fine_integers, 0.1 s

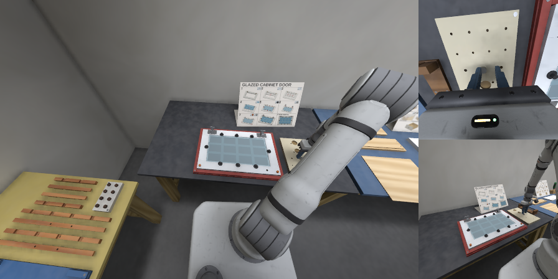R 440 -365 61, -1 1 -100, 6 100 1, 31. Base. Camera 0 152 738, 63 2 -78, 3 -100 0
43986,-36521,6050,-995,-31306,-152,3053,0,0,0

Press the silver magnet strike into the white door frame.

44734,-37897,5528,-1016,-31317,-58,3053,-10,-1,0
